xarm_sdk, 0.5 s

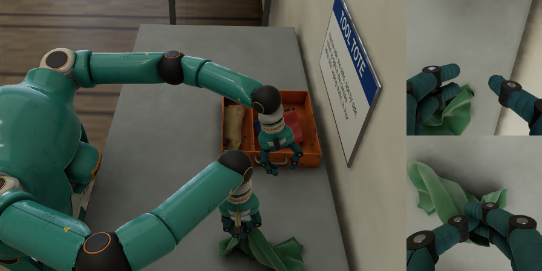R 574 -182 183, 13 0 -99, -99 1 -13, 0, tips 0 -2 143, 12 -3 144, -12 4 145. L 697 34 167, 29 -9 -95, 96 4 29, 30, tips 0 24 145, 12 -23 147, -12 -23 147. Base. Camera 500 -693 1022, -2 70 -71, 100 3 0
right.set_servo_cartesian([574.1, -181.9, 182.5, -172.6, -0.2, -90.4])
right.set_gripper_position(0)
right.move_thumb(0.0, -2.2, 143.4)
right.move_index(11.5, -2.9, 143.8)
right.move_middle(-11.5, 4.0, 145.3)
left.set_servo_cartesian([696.9, 34.1, 167.0, 163.0, 5.8, 90.6])
left.set_gripper_position(203)
left.move_thumb(0.0, 24.1, 145.4)
left.move_index(11.5, -23.2, 146.5)
left.move_middle(-11.5, -23.2, 146.5)
base.move(0.0, 0.0, 0.0)

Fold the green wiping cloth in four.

right.set_servo_cartesian([562.1, -162.5, 236.6, -166.4, 0.1, -90.4])
right.set_gripper_position(4)
right.move_thumb(0.0, 23.2, 126.0)
right.move_index(11.5, -20.0, 133.1)
right.move_middle(-11.5, -16.9, 134.1)
left.set_servo_cartesian([696.9, 34.2, 167.0, 163.1, 5.8, 90.6])
left.set_gripper_position(202)
left.move_thumb(0.0, 24.4, 145.4)
left.move_index(11.5, -22.9, 146.4)
left.move_middle(-11.5, -22.9, 146.4)
